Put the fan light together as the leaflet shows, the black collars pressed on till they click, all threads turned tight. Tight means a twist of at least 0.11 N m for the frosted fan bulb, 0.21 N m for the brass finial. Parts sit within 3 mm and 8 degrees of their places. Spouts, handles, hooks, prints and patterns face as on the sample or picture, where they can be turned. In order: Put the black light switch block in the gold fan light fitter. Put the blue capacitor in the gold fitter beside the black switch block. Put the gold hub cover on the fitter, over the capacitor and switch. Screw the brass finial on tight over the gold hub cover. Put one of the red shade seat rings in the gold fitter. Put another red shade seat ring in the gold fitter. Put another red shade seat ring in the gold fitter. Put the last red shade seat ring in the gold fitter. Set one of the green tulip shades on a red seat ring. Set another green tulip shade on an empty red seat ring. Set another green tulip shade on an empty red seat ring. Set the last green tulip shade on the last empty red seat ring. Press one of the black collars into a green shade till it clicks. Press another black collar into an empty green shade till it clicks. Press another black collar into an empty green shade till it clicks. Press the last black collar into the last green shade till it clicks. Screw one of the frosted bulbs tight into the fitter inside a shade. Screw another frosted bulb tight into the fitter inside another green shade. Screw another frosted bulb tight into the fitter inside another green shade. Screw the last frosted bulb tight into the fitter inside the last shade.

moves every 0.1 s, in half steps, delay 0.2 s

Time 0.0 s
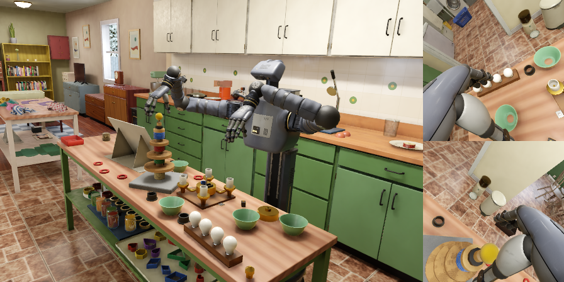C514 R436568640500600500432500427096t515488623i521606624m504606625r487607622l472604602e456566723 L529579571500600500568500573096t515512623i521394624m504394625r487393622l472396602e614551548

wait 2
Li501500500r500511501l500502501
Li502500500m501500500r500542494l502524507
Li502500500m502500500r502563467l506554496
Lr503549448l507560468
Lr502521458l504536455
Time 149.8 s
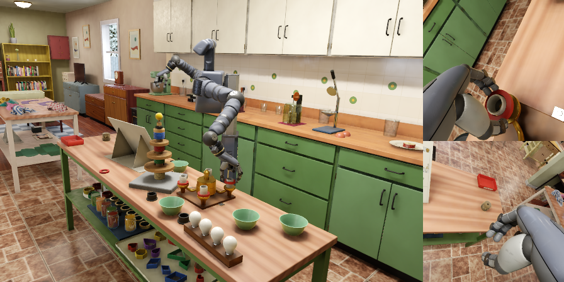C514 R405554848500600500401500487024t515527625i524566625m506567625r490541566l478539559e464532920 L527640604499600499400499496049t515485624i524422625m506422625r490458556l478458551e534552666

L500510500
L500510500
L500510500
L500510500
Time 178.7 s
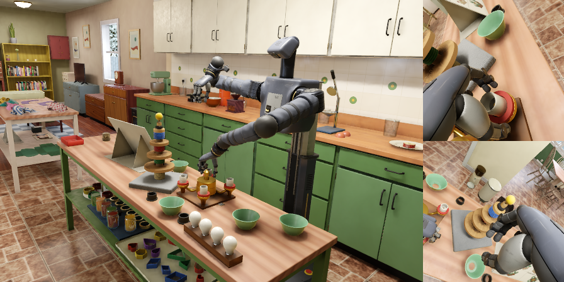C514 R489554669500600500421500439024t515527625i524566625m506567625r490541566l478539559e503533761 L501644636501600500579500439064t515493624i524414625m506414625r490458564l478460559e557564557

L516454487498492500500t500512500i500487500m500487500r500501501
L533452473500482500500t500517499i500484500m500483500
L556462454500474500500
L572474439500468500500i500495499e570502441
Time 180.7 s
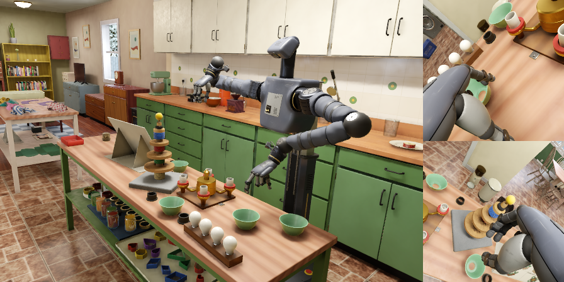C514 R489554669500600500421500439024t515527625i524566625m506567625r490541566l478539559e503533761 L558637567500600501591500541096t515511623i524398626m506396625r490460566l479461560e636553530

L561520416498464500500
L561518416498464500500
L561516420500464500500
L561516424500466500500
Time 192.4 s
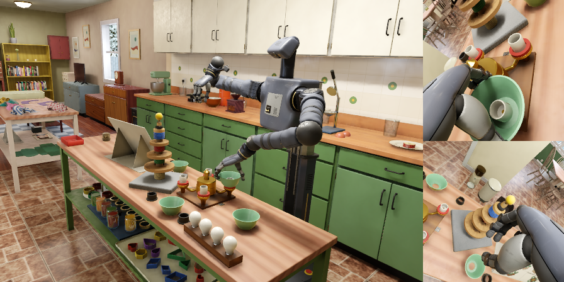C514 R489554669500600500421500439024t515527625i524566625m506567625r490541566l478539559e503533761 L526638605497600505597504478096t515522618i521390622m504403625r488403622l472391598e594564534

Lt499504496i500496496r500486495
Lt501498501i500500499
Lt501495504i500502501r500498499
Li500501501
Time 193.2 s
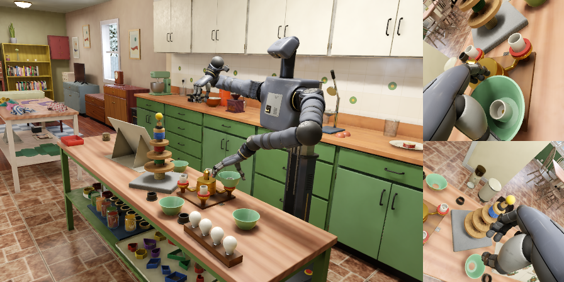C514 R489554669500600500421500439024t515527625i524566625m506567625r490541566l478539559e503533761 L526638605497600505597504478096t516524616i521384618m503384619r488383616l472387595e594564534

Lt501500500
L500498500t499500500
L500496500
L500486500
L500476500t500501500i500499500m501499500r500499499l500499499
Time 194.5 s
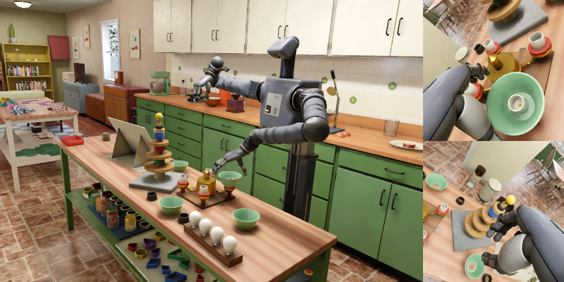C514 R489554669500600500421500439024t515527625i524566625m506567625r490541566l478539559e503533761 L527631596497600504600504494096t515523617i521383618m504383619r488382615l471386594e601559531

L520524403498466498500
L524524401498468498500
L526524399498470498500
L526524397498474498500e548484498
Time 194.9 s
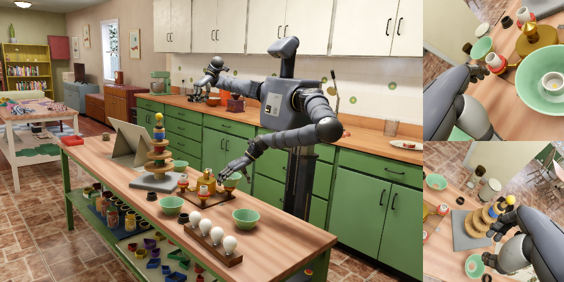C514 R489554669500600500421500439024t515527625i524566625m506567625r490541566l478539559e503533761 L531635577497600502598502521096t515523617i521383618m504383619r488382615l471386594e612559529

L526524399500480498500e542478498
L524524403500484498500e538484500
L523522415498488498500
L519518431498492498500
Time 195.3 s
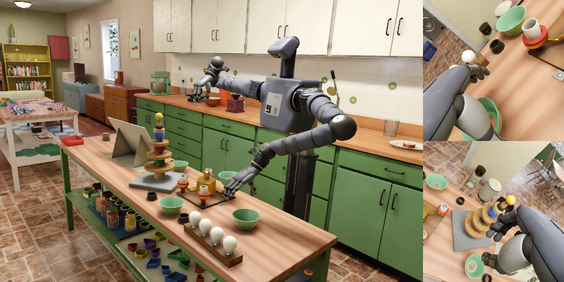C514 R489554669500600500421500439024t515527625i524566625m506567625r490541566l478539559e503533761 L537640555498600501592501539096t515523617i521383618m504383619r488382615l471386594e623556529

L512514451
L507510468
L503506484
hold
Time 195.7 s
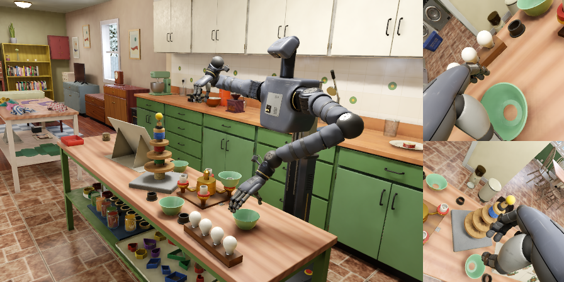C514 R489554669500600500421500439024t515527625i524566625m506567625r490541566l478539559e503533761 L541644540499600500589500545096t515523617i521383618m504383619r488382615l471386594e629554529

hold
hold
L500512502
L498526504
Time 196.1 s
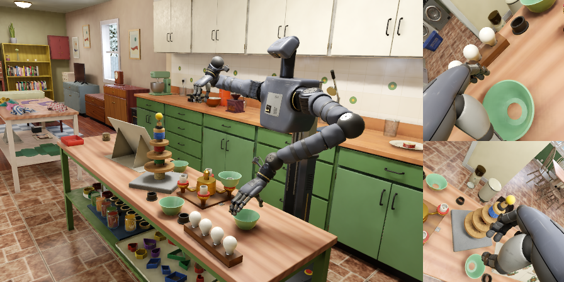C514 R489554669500600500421500439024t515527625i524566625m506567625r490541566l478539559e503533761 L541645538499600500589500545096t515523617i521383618m504383619r488382615l471386594e629554529

L498536504
L500540504
L500534504
L500524502
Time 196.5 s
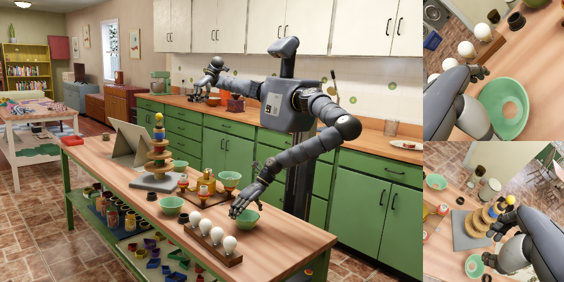C514 R489554669500600500421500439024t515527625i524566625m506567625r490541566l478539559e503533761 L541651538500600500589500545096t515523617i521383618m504383619r488382615l471386594e627556529

L500512500
hold
hold
Lt500497502i500507504m500503503r500503503l500503503
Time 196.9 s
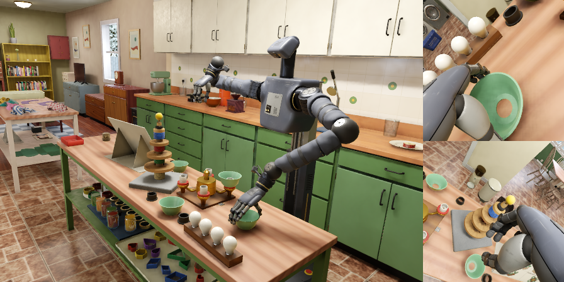C514 R489554669500600500421500439024t515527625i524566625m506567625r490541566l478539559e503533761 L541655539499600500589500545096t515523617i521383618m504383619r488382615l471386594e625559530

Lt500494503m500504503r500504503l500504504
Li500507504m500505503r500505503l500504504
Lt500497501i500506503m500506503r500506503l501504503
Lt500503498i500501500r500505503l501507505
Lm500505503r500505503l500507505
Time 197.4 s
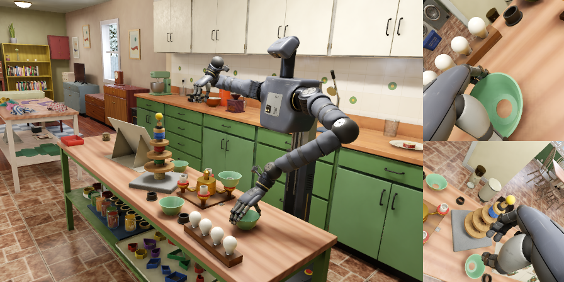C514 R489554669500600500421500439024t515527625i524566625m506567625r490541566l478539559e503533761 L541655539499600500589500545096t515519620i521389621m504387622r488386618l471389598e625559530

Lm500505502r500505502l500506504
Lm500505501r500506501
Lm500505501r500505500l500504502
Lm500505500r500505500
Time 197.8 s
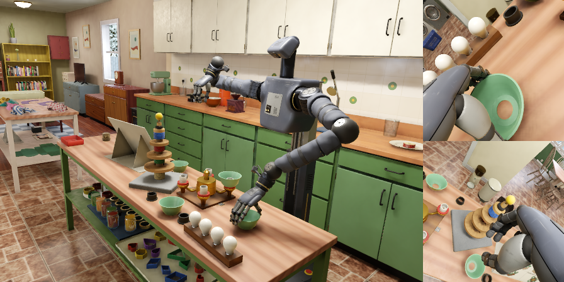C514 R489554669500600500421500439024t515527625i524566625m506567625r490541566l478539559e503533761 L541655539499600500589501545096t515522618i521390622m504393625r488393621l472398603e625559530

Lm500505500r500505500
Lt500501500m499504500r500505500
Lm499505500r500505500l500497498
Lm500505500r500505500
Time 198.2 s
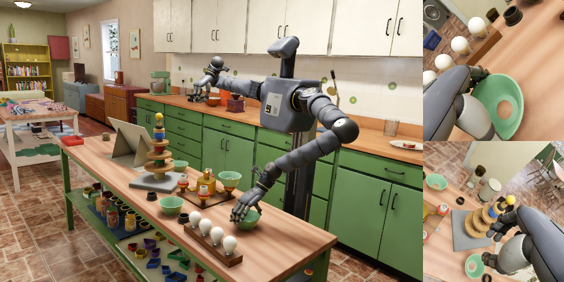C514 R489554669500600500421500439024t515527625i524566625m506567625r490541566l478539559e503533761 L541655539499600500589500545096t515522618i521390622m505400625r488400622l472401605e625559530

Lm500505500r500505500l500493496
Lm500505500r500505500l500494496
Lt500493503i500501501m500501500r500495500
Lt500491503i500502501l500498499
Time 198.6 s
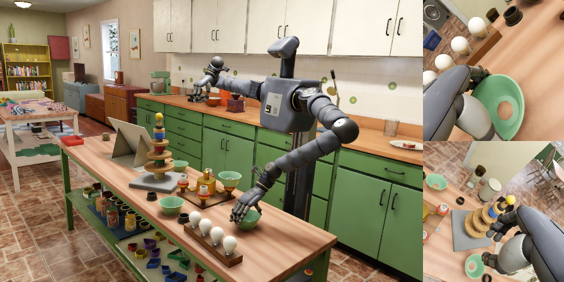C514 R489554669500600500421500439024t515527625i524566625m506567625r490541566l478539559e503533761 L541655539499600500589500545096t515523618i521390622m504405625r488407622l472397603e625559530

Lt500491503i500503501r500495500
Lt499495502m500504500
hold
Lm501504501r500501500
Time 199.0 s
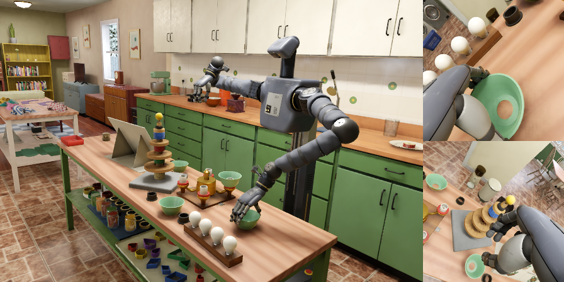C514 R489554669500600500421500439024t515527625i524566625m506567625r490541566l478539559e503533761 L541655539500600500589500545096t516517620i521391622m504403625r488402622l472393600e625559530

Lm501504500l500501500
L500500500
L500490500
L498478502
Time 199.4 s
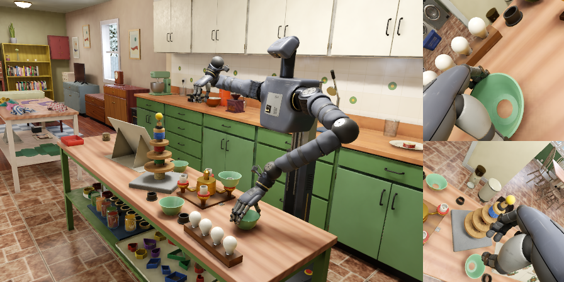C514 R489554669500600500421500439024t515527625i524566625m506567625r490541566l478539559e503533761 L541655539500600500589500545096t515517620i521391622m504403625r488403622l472394601e625559530

L490466506500504500500
L481460517500508500500
L463456531500512500500e474482495
L446454544500516500500e460490496
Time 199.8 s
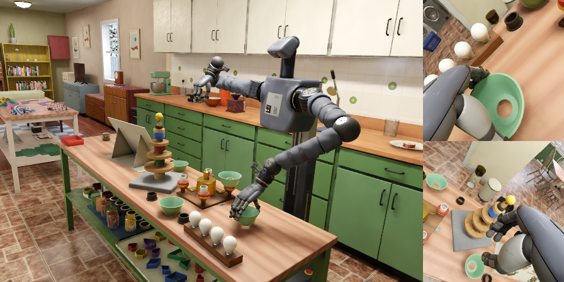C514 R489554669500600500421500439024t515527625i524566625m506567625r490541566l478539559e503533761 L540650540500600500590500543096t515517620i521391622m504403625r488403622l472394600e626558529

L436450553500518500500e454490496
L436448557500516498500
L434444559500514500500
L436446559500514500500
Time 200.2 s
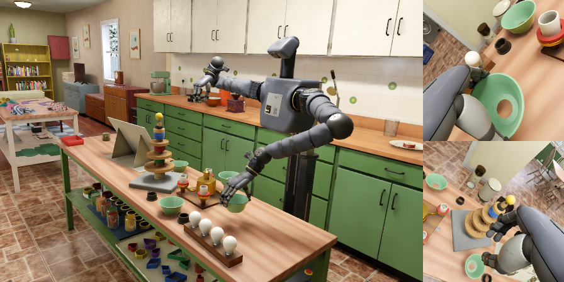C514 R489554669500600500421500439024t515527625i524566625m506567625r490541566l478539559e503533761 L528640549500600500594500533096t515517620i521391622m504403625r488403622l472394600e619555528

L434448559500512500500
L432454561500508500500
L430464563500506500500e421492515
L432478563500504500500e417494521
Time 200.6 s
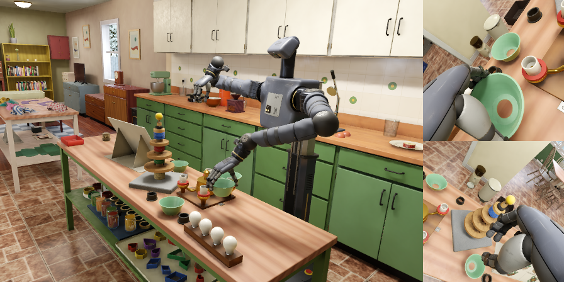C514 R489554669500600500421500439024t515527625i524566625m506567625r490541566l478539559e503533761 L514629562500600500597500524096t515517620i521391622m504403625r488403622l472394600e606553529

L440492554
L452504544500502502500
L467508529
L479506519
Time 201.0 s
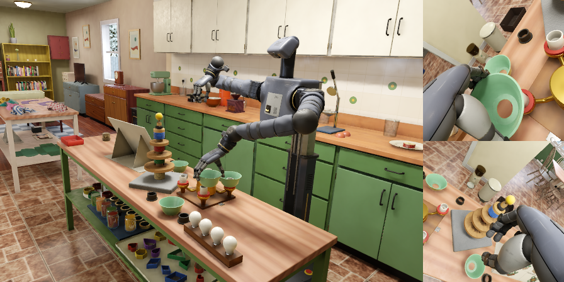C514 R489554669500600500421500439024t515527625i524566625m506567625r490541566l478539559e503533761 L500625574500600500598500521096t515517620i521391622m504403625r488403622l472394600e589553533

L490504508
hold
L500500500
hold
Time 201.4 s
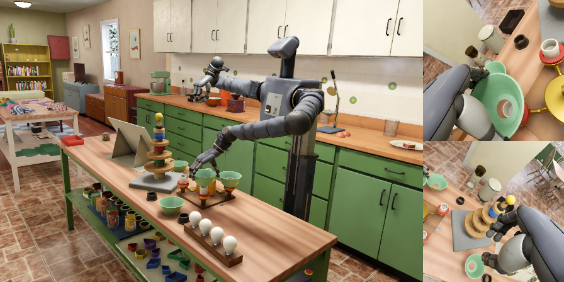C514 R489554669500600500421500439024t515527625i524566625m506567625r490541566l478539559e503533761 L496627578500600500598500521096t515517620i521391622m504403625r488403622l472394600e583555536

hold
L500502502
L500508502500500498500
L498510502
L498510502
L500510502
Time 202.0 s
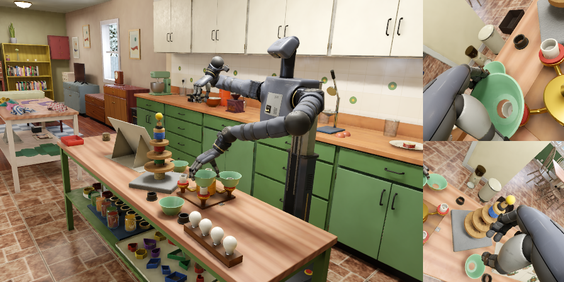C514 R489554669500600500421500439024t515527625i524566625m506567625r490541566l478539559e503533761 L496628578500600500598500521096t515517620i521391622m504403625r488403622l472394600e582555536

L500510502
L500510500
L500508500
L500508500
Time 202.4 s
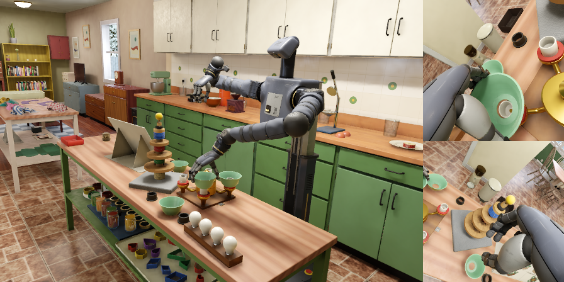C514 R489554669500600500421500439024t515527625i524566625m506567625r490541566l478539559e503533761 L496630578501600500598499521096t515517620i521391622m504403625r488403622l472394600e582557537

L500510500
L502510500
L502510500
L500510500
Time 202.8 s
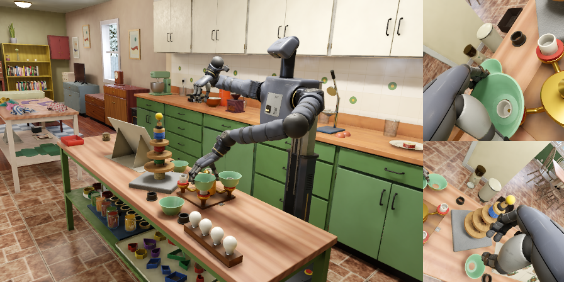C514 R489554669500600500421500439024t515527625i524566625m506567625r490541566l478539559e503533761 L496632578500600500598500521096t515517620i521391622m504403625r488403622l472394600e582558537

L500510500
L500510500e496500502
L500510500
L500508500
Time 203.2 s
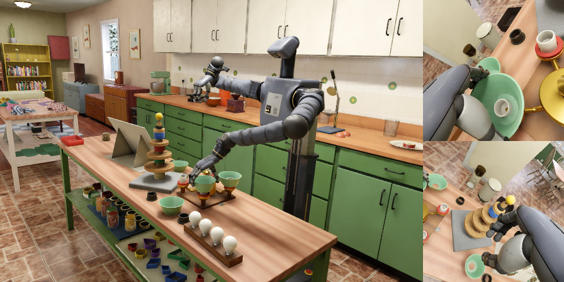C514 R489554669500600500421500439024t515527625i524566625m506567625r490541566l478539559e503533761 L496634578501600500598499521096t515517620i521391622m504403625r488403622l472394600e581559538

L500510500
L500510500
L500508500
L500506500
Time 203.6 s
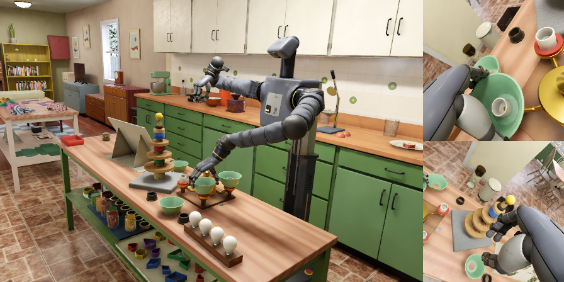C514 R489554669500600500421500439024t515527625i524566625m506567625r490541566l478539559e503533761 L496637578500600500598500521096t515517620i521391622m504403625r488403622l472394600e581560538

hold
hold
Lt500498501m500504501l500499500
L500500500t500499500i500501500m500501500l500499500
